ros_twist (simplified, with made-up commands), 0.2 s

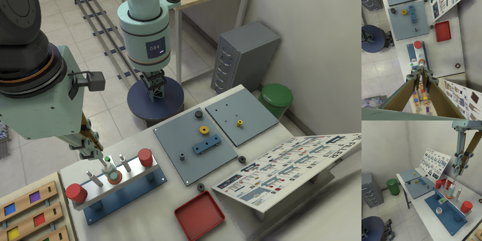R 840 -479 322, 0 0 -100, 94 -34 0, 6. Base. Camera 1126 -412 764, -48 28 -83, 50 86 0

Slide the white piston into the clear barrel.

twist: {linear: {x: 0.002, y: 0.000, z: -0.027}, angular: {x: 0.00, y: 0.00, z: 0.00}}
gripper: {position: 0.000}
cmd_vel: {linear: {x: 0.000, y: 0.000}, angular: {z: 0.00}}
